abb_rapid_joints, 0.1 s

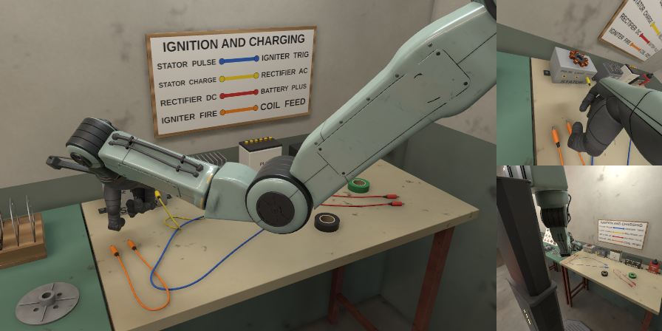R joints -43 34 69 -34 -99 82, 616 350 62, -2 7 -100, 70 -71 -6, 15, tips 22 33 128, 23 81 130, 8 52 89, -13 48 79. Torso joints 675. Base. Camera -187 502 562, 79 -45 -42, -49 -87 1
MoveAbsJ [-42.9,34.1,69.3,-34.0,-98.6,82.4], vmax, fine, tool0;
g_MoveTo 14.7;
Set_thumb [22.4,32.6,128.3];
Set_index [22.9,80.5,130.5];
Set_middle [8.2,52.4,89.4];
Set_ring [-13.3,48.4,79.3];
Set_torso [675.3];
Set_base [0.0,0.0,0.0];

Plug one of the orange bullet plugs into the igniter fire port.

MoveAbsJ [-46.6,31.5,69.8,-37.6,-94.9,82.5], vmax, fine, tool0;
g_MoveTo 15.2;
Set_thumb [22.5,32.5,128.3];
Set_index [22.5,80.7,130.5];
Set_middle [8.2,52.4,89.0];
Set_ring [-13.3,48.4,79.4];
Set_base [0.1,0.0,0.0];
